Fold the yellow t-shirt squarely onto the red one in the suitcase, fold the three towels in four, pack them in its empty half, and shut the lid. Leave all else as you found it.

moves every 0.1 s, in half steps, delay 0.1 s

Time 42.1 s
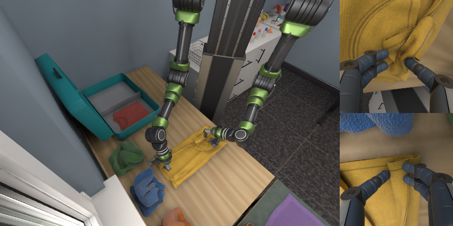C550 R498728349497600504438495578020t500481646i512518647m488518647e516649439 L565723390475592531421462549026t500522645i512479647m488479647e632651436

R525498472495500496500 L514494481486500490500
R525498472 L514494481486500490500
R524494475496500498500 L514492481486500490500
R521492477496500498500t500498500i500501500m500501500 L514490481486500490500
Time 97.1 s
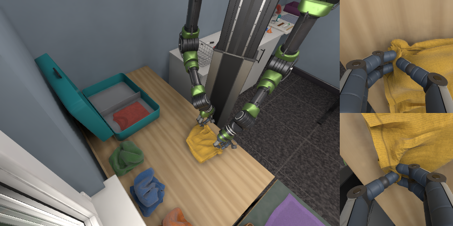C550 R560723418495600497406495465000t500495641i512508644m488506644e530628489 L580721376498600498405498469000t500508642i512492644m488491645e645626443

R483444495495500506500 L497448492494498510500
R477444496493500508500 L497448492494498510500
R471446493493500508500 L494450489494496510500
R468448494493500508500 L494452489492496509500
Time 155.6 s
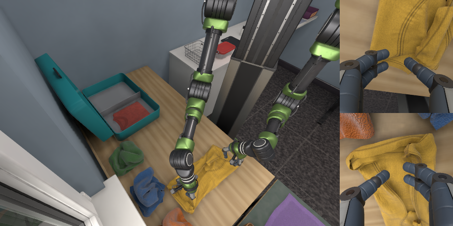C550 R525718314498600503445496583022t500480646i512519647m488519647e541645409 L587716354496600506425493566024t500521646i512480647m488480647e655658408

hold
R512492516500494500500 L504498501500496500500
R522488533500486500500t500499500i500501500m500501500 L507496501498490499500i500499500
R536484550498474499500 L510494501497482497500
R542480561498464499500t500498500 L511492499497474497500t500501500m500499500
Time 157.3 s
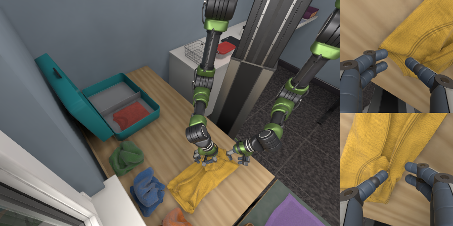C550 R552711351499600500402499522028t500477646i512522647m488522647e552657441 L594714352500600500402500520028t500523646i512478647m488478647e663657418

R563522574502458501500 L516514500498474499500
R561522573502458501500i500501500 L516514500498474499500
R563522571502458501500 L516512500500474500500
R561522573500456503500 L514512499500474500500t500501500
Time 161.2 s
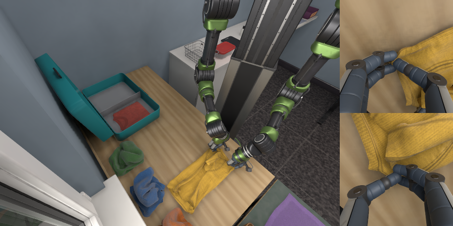C550 R573730377494600498406493465000t500499638i512503642m488508644e555658457 L596730351498600499401498485000t500503639i512492643m488494643e665656421

Lt500482489
L499500502t500481489
R499502502t500517490i500485492 Li500520490
Ri500485493m500480489 Lm500518490
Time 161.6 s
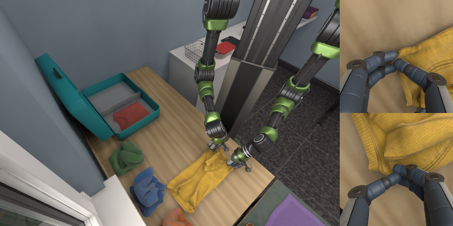C550 R573729376493600498406493465000t500500639i512503643m488508645e555658457 L595730351498600500401498485000t500503640i512493644m488494644e665656420

Rm500479489
Ri500485492
Rt500518489
Ri500484492
hold
R500500503 L502496501
R502494504i500484491m500478488 L503490503
R505486507 L507484504
R509480508 L512478508t500481488
R514476512501500498500 L518476510
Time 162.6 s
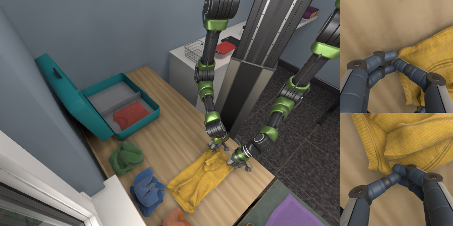C550 R573728377493600498406493465000t500500639i512502643m488508645e554658457 L595729351498600500401498485000t500503640i512493644m488494644e665656421

R518476516501500496500 L522476514501500498500
R521478518502500494500 L525476517
R524480521502500491500 L527480518500500497500
R525482520502500491500 L525482517500500497500
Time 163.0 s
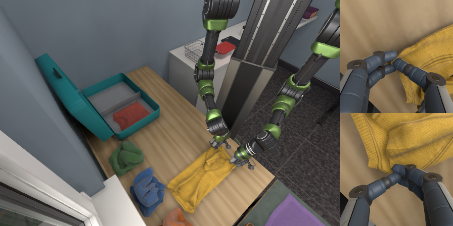C550 R576725379495600499406495465000t500500639i512502643m488508645e554658460 L599725353498600500401498485000t500503639i512493644m488494644e667655425

R524484518502500491500 L524486515
R519488514502500494500 L521488513
hold
hold
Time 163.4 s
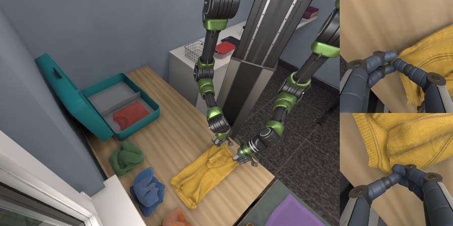C550 R579722382500600500406499465000t500500639i512502643m488508645e554658461 L602723355499600500401499485000t500503639i512493644m488494644e669654428

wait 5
R500500503
Lm500519490
hold
R499500502
hold
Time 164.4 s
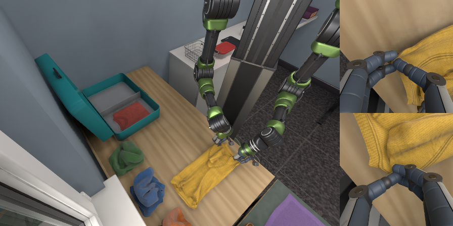C550 R580722382500600500406500465000t500500639i512502643m488508645e554658461 L603722355500600500401500485000t500503639i512493644m488494644e669654428

hold
R514502512 L514500512
R527502521 L527502521
R539502529 L539502529
R540496530499500502500 L540498530
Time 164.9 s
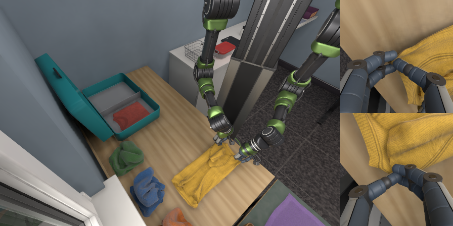C550 R583723384500600500406500465000t500500639i512502643m488508645e554658463 L606723357500600500401500485000t500503639i512493644m488494644e670653431

R534488525492500509500 L534486525495498506500
R524476518483502520500 L522476517489498512500
R509464508478502528500 L508462507484496518500
R498452499472502532500 L496454499483496520500
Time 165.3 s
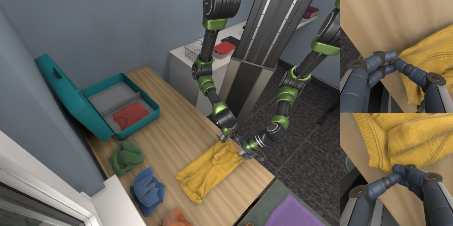C550 R587720387491599494407490466000t500500639i512502643m488508645e551658467 L610720360494600496401494485000t500503639i512493644m488494644e672650439

R485444490472502532500 L484444488484496521500
R478440483474504530500 L475440480486496519500
R469438475476504527500 L467438474487498518500
R464438471479504524500 L463440470488496516500
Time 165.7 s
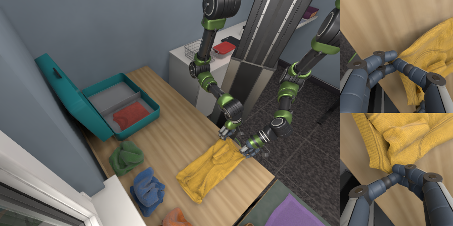C550 R584711385475595480409470470000t500500639i512502643m488507645e549657470 L607711358484598487403482483000t500503639i512493644m488495644e673648443

R458442466482504521500 L455442466490496515500
R455446463483502520500 L452446463491496513500
R451450459485502517500 L448450459492496512500
R449456458488502514500 L446454458494496510500
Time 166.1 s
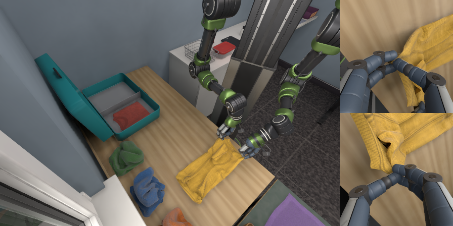C550 R576702379465589471413457475000t500500639i512502643m488507645e549657469 L599702352477596482405474483000t500503639i512493644m488495644e673650439

R445462457491504511500 L443460456495496509500
R442468454492504509500 L440464453496496507500
R440472453493504508500 L439472452t500481488
R439476452 L436476452499496504500
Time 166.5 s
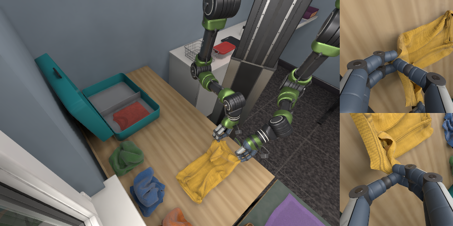C550 R567696371460586468415452479000t500500639i512502643m488507645e551658467 L590696344474594479407470481000t500503639i512493644m488495644e670653430

R437482450496502502500 L436484452
R434488450497502500500 L434488450
R434494450498502499500 L434494450500496500500
R434500450501502496500 L434498450501496498500
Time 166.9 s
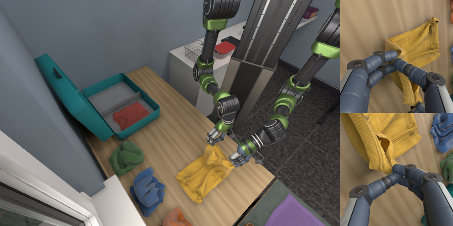C550 R557694363459585467415451481000t500500639i512502643m488507645e554658461 L580694336473594479407469480000t500503639i512493644m488495644e664657419

R437504450502502494500 L434504450503496497500
R437510450505504491500 L436510449505496497500
R437516450506504490500 L437516450505496494500
R437520450509504487500 L437520450505496494500
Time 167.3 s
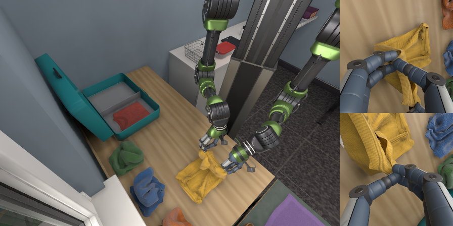C550 R547696355462588470412456481000t500500639i512502643m488507645e555658453 L569696328475595481407471477000t500503639i512493644m488495644e655658408

R439526452510502485500 L439526454507496492500
R439530454512502484500 L439530454508496491500
R442538457516502479500 L442538457511496488500
R445542457518504476500 L445542457513496485500
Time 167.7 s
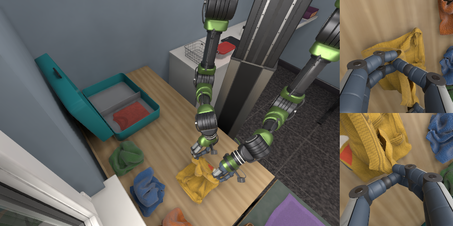C550 R537701347470592476409465480000t500500639i512502643m488507645e552657441 L560701320481597485406477474000t500503639i512493644m488495644e645658397

R448548459519504472500 L448548459513496485500
R451552462519504472500 L451552462513496485500
R457554467515502476500 L457556467511496488500
R463554473512502484500 L463556473508496491500
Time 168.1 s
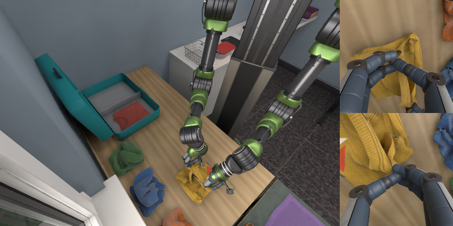C550 R530709341484598487404481479000t500500639i512502643m488507645e546654428 L552709314489599492405487470000t500503639i512493644m488495644e635655386

R470552476508502488500t500518488 L469552478505498494500
R476546482505502494500 L476544482504498495500
R484530488503502497500 L485530490
R493516496
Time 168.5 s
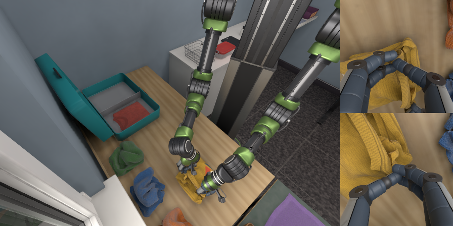C550 R525717338489599491403487479000t500500639i512502643m488507645e543651420 L547717311493600495405491469000t500503639i512493644m488495644e629652380

hold
hold
L502498501
R502498501
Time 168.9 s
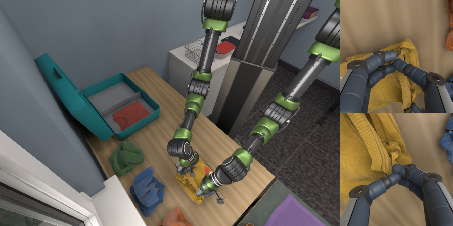C550 R525718337489599491403487479000t500500639i512502643m488507645e542651420 L547718310493600495405491469000t500503639i512493644m488495644e628652380

hold
hold
R503498500
hold
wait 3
